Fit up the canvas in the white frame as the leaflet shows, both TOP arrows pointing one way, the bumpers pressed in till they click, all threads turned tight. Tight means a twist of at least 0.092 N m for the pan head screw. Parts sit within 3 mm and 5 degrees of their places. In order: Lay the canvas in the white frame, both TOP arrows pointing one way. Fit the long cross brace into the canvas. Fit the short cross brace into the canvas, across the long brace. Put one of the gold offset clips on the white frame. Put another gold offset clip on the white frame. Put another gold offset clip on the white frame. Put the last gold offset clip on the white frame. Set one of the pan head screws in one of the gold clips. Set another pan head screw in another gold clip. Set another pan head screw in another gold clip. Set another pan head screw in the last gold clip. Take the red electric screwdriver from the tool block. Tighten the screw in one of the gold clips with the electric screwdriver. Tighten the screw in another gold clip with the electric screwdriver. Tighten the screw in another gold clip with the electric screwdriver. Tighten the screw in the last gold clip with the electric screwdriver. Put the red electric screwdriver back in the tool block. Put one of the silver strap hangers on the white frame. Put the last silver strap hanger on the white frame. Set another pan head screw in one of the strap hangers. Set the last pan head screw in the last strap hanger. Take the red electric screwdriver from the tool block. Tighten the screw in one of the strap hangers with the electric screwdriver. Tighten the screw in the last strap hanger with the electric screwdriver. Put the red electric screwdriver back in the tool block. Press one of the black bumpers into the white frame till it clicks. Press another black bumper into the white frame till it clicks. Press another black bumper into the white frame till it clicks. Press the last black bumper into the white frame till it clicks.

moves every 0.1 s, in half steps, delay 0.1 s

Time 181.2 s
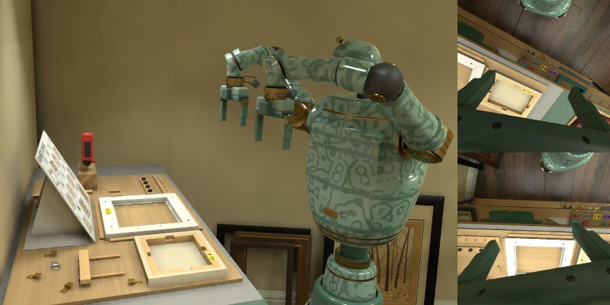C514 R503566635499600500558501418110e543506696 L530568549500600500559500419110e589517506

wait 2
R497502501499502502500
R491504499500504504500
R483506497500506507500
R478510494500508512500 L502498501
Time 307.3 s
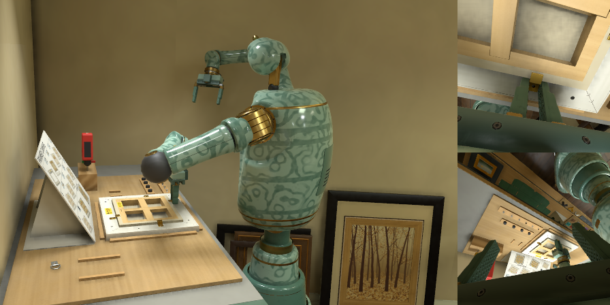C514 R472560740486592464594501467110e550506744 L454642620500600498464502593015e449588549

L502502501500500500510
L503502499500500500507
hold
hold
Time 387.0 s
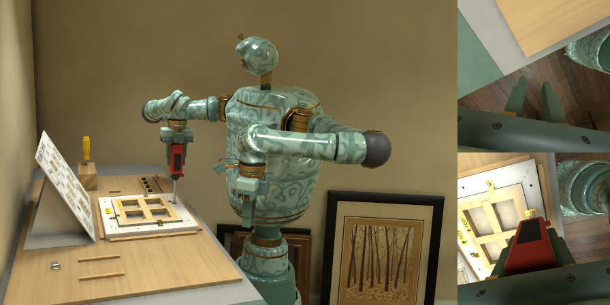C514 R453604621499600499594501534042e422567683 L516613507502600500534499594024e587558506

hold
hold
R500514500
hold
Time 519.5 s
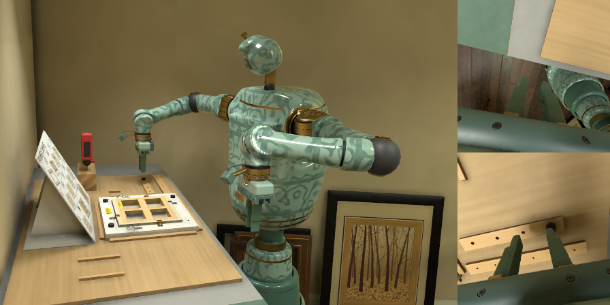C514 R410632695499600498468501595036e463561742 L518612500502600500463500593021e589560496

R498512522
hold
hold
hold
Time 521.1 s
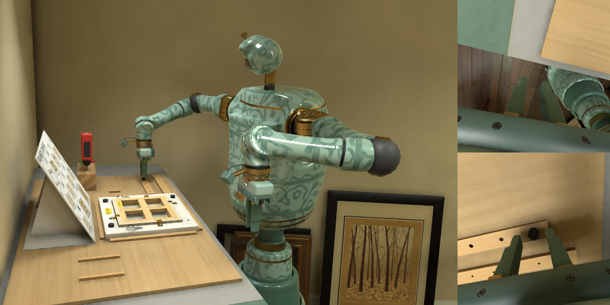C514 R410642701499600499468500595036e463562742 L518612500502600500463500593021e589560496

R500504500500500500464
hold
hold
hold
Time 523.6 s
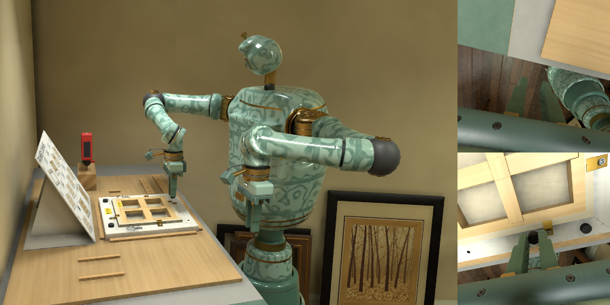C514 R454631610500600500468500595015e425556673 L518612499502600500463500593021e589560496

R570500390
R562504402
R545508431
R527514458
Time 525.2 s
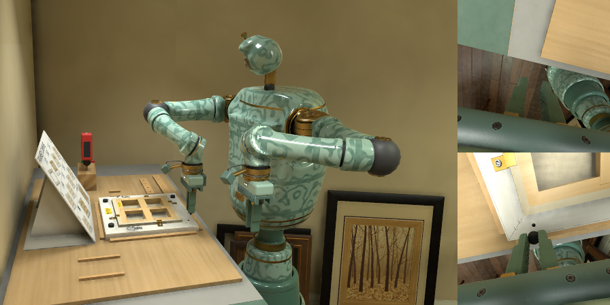C514 R470634582501600499468501595015e432562641 L518612500502600500463500593021e589560496

R491530499
R497520501
R500510500
hold
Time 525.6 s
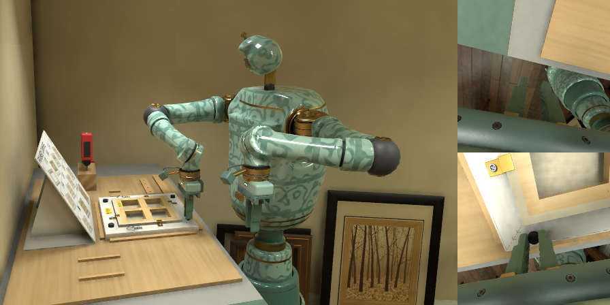C514 R469639582501600499468501595015e432565641 L518612500502600500463500593021e589560496

hold
hold
R502506501
R502514501
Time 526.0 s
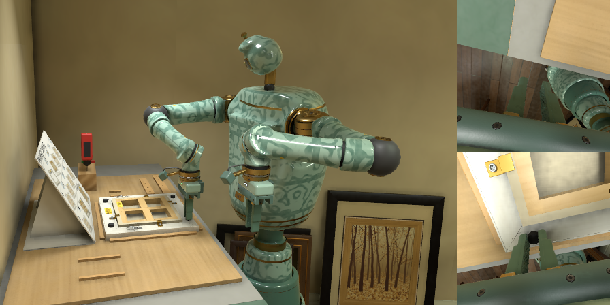C514 R469639582501600499468501595015e432566641 L518612500502600500463500593021e589560496

R500518500
R499524502
hold
hold
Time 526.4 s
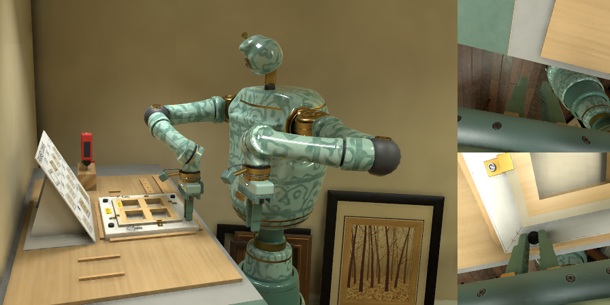C514 R469640582501600499468501595015e432566641 L518612500502600500463500593021e589560496

R499510502
R501500503
hold
R502498501
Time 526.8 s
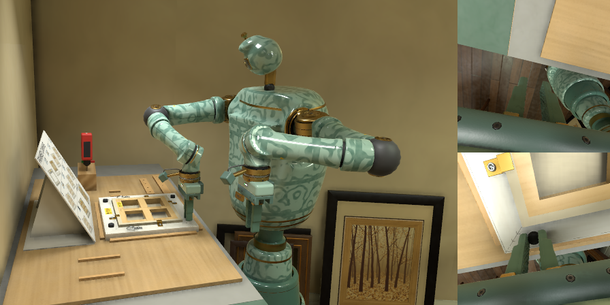C514 R469640582501600499468501595015e432566641 L518613499502600500463500593021e589560496

hold
hold
R500498500500500500515
hold
hold
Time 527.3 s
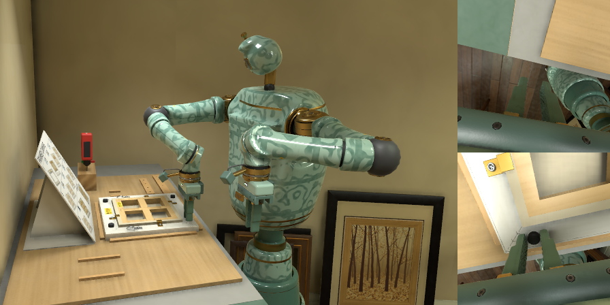C514 R469640582501600499468501595030e432566641 L518612499502600500463500593021e589560496

hold
R499498502
R491484504
R475470506500498500530
R446464512500494500500
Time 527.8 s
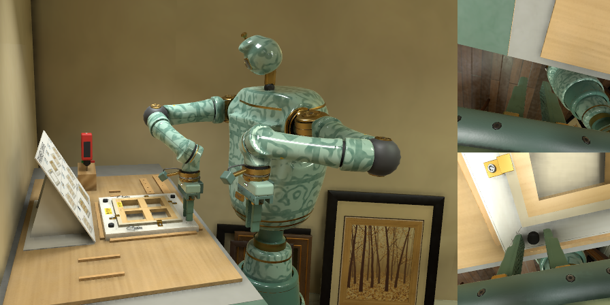C514 R468638582501600499468501595030e432565642 L518612499502600500463500593021e589560496

R420466518502488501500
R396466522502484501500
R385468525500484500500
R382466528500484500500
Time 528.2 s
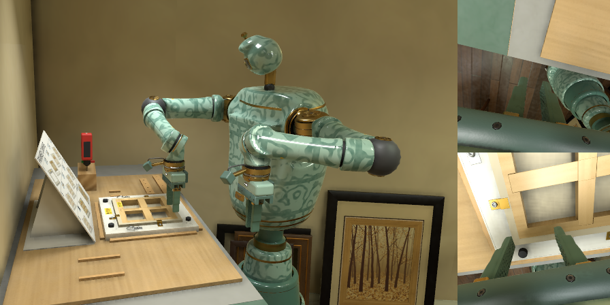C514 R450630586500600499459501591060e427557654 L518612500502600500463500593021e589560496

R380466527500484500500
R391468524500486500500
R403472522501488503500
R425478516501490503500
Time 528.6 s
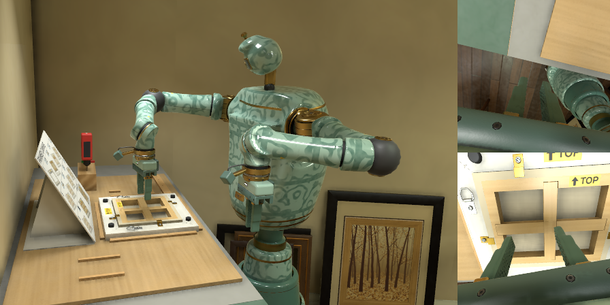C514 R428624591501600499451502587060e426553662 L518612500502600500463500593021e589560496

R449486512500492500500
R474494505
hold
R500498500
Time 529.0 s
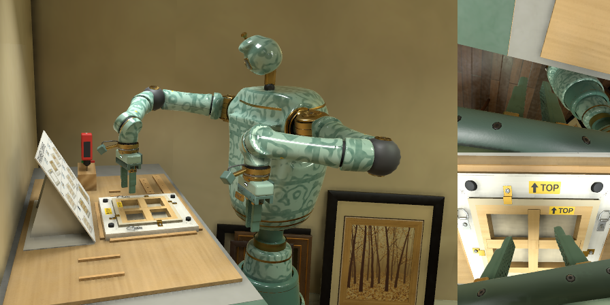C514 R416621594501600499446502584060e426551664 L518612500502600500463500593021e589560496

hold
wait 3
R503500499
hold
hold
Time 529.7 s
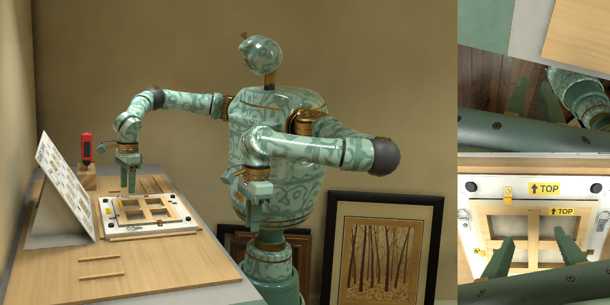C514 R417621594501600499446501584060e426551664 L518612500502600500463500593021e589560496

R502498501
hold
hold
hold
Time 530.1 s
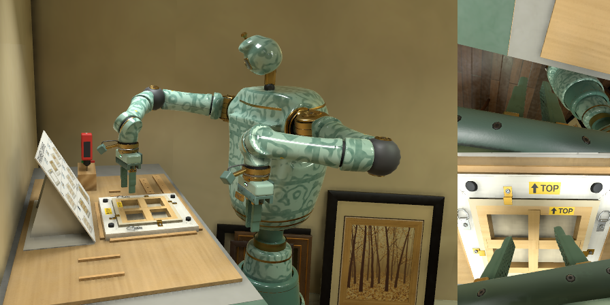C514 R417621594501600499446501584060e426551664 L518612500502600500463500593021e589560496

hold
hold
hold
hold
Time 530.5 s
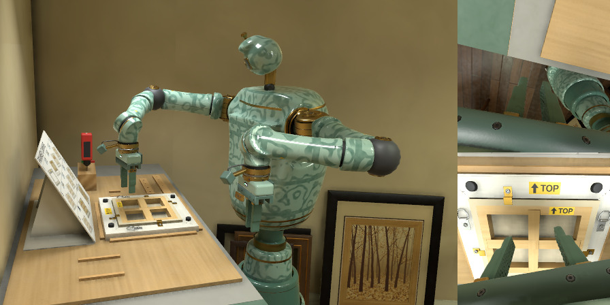C514 R417621594501600499446501584060e426551664 L518612500502600500463500593021e589560496

done
